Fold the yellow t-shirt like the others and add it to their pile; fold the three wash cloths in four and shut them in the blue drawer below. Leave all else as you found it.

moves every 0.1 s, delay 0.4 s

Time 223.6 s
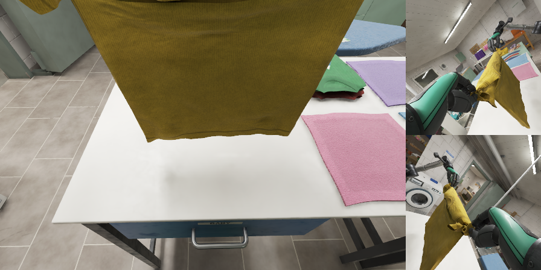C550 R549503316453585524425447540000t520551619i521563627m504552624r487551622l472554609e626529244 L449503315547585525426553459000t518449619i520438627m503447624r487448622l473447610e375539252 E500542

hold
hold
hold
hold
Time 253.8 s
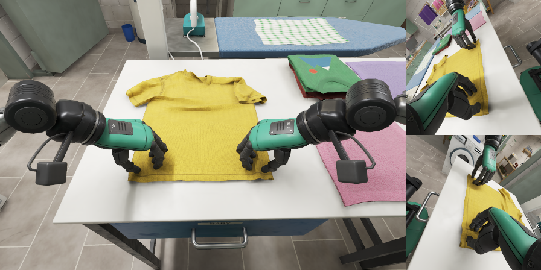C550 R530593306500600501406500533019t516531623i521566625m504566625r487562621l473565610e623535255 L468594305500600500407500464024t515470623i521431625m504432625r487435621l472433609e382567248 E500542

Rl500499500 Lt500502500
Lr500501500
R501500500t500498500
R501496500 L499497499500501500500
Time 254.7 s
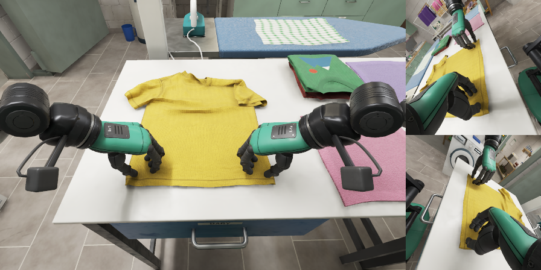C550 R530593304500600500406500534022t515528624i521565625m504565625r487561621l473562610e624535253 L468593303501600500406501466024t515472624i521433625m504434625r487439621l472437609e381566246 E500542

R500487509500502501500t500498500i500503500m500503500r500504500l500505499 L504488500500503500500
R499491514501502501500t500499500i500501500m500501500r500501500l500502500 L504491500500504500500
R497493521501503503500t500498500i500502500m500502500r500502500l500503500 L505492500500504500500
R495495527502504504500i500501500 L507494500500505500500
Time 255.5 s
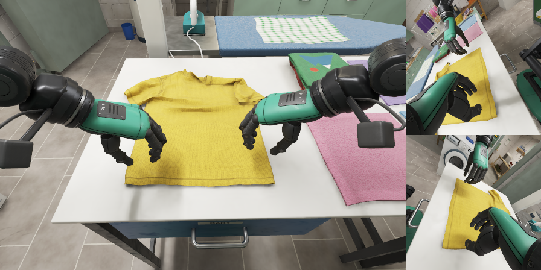C550 R529580313496600502408496539033t515523625i521571626m504571626r487571621l473574609e622530256 L470581303500600500404500474030t515476624i521430625m504431625r487430621l472428609e384566254 E500542

R490496550505507508500t500498500i500502500m500502500r500502500l500502500e486500523 L516499500500504500500
R489497550505507508500e485500523 L519500500500504500500
R489497550506508508500t500498500i500502500m500502500r500502500l500502500e485502522 L525501499500504500500
R489499548506508508500e484505522 L530502499499504500500
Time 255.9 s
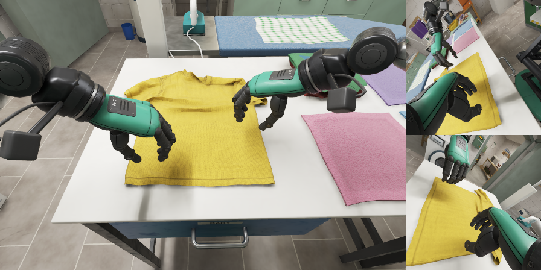C550 R526578329487599506412486546037t515521625i521573626m504573626r487574622l472575609e620530262 L475580303500600500402500480030t515476624i521430625m504431625r487430621l472428609e387568258 E500542

R489499545506507508500t501498500i500502500m500502500r500502500l500502500e484506520 L536501500500504500500
R489498541506507507500e484505518 L539501501500504500500
R490499535506506506500t500498500i500502500m500502500r500502500l500502500e485505515 L542502500500504499500
R490500529505505505500t500498500 L543502499500504499500
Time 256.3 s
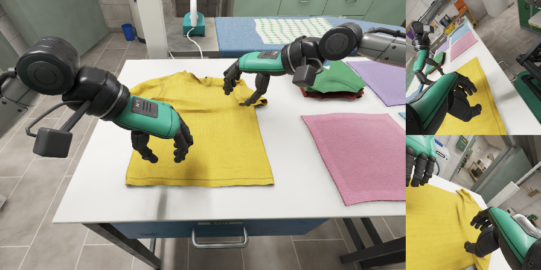C550 R521577350477596515420473553041t514519625i521575626m504575626r487576622l472577610e613531272 L484580303500600500401500486030t515476624i521430625m504431625r487430621l472428609e394571265 E500542

R490501524504505505500 L543502499501503499500
R490504520504505504500 L543504499500503499500
R489506519504504504500 L541503500500503499500
R488508517504504504500 L538503500500503500500
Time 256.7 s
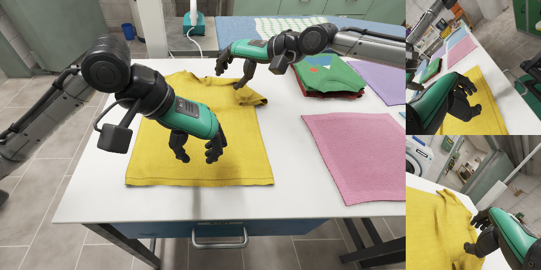C550 R516576367470592524428462557045t515517625i521577626m504577626r487578622l472580610e606534280 L500582303500600499400500492030t515476624i521430625m504431625r487430621l472428609e406574276 E500542

R489509515503504503500 L533504500501502500500
R490510513503503502500 L528504500
R492510510502502502500 L521505499500501499500
R494511508502502501500e492501506 L516505500
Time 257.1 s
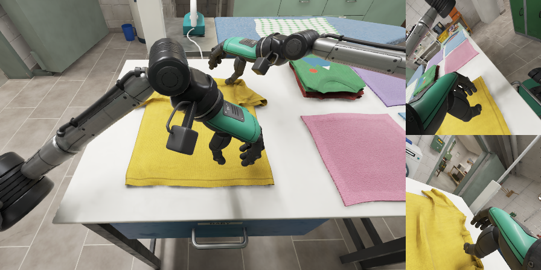C550 R512578376466589530434455560047t515516625i521578626m504578626r487578622l472580610e601536285 L517583303500600499400500497030t515476624i521430625m504431625r487430621l472428609e421575283 E500542

R496510506e493500505 L510508500
R497509505e494503504 L506511500
R499509503e496506502 L504514500
R499510502e497507501 L504517499
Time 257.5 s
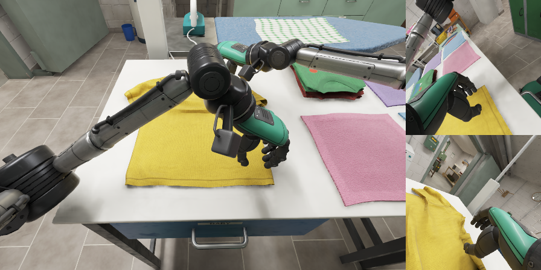C550 R508582381464587534438451561047t515516625i521578626m504578626r487578622l472580610e596538288 L528585303500600500400500499030t515476624i521430625m504431625r487430621l472428609e431575287 E500542

R499508502e497505501 L503514499
R499506501 L501511500
hold
Lt500500501
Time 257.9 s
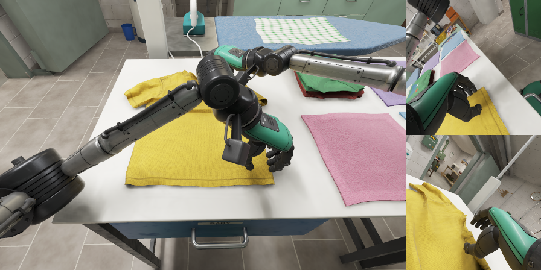C550 R507587382465587535438450561047t515516625i521578626m504578626r487578622l472580610e594539290 L531590303500600500400500499030t515476624i521430625m504431625r487430621l472428609e433576286 E500542

hold
Lm499499501
L500502500
R500500502 Lt500501501i500500501
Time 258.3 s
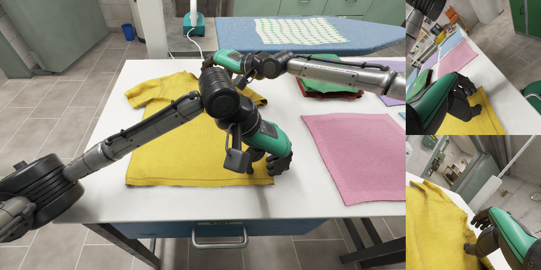C550 R506589383465587535438450561047t515516625i521578626m504578626r487578622l472580610e593541290 L532593303500600500400500499030t515476624i521431625m504431625r487430621l472428609e433578285 E500542

R500500503
R500500505 Lt499501500
R500500508500500501500 Li501499500m500499500
R500500510
R500500507500500500500
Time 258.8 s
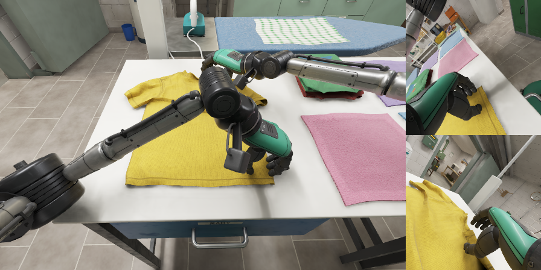C550 R506589384465587535438450561047t515516625i521578626m504578626r487578622l472580610e593541290 L532593303500600500400500499030t515476625i521431626m504431625r487430621l472428609e433578285 E500542

hold
Lm501499501
L500500500i500499500
Lt499501500
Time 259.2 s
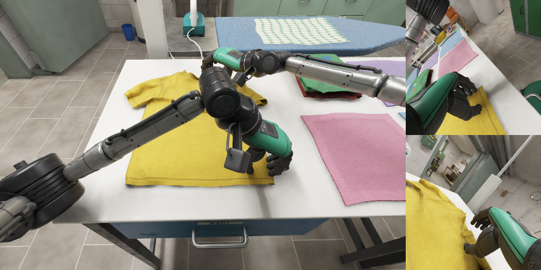C550 R506589387464587535439450561047t515516625i521578626m504578626r487578622l472580610e591544291 L532593303500600500400500499030t515476625i521431626m504431625r487430621l472428609e433578285 E500542

Lm500499500
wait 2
R500499499 L500501500t500501500i499500500
R501498499 L500502500
R501498500
